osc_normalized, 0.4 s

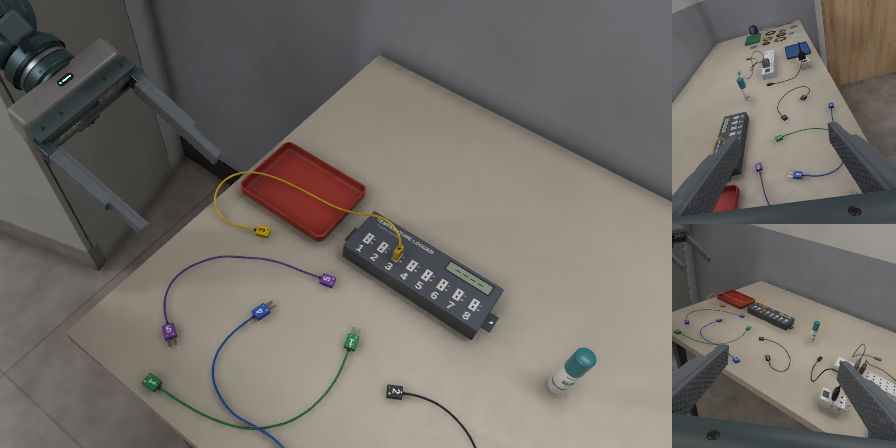R 579 -103 298, 21 90 -38, 98 -22 4, 128. L 351 487 224, 73 -52 -43, -62 -78 -11, 103. Camera 487 80 723, 6 58 -81, 100 -4 5

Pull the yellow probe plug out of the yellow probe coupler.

[-0.001, -0.003, -0.001, 0.000, 0.000, 0.000, -1.00, 0.550, -0.066, -0.167, 0.047, 0.084, 0.005, -0.30]
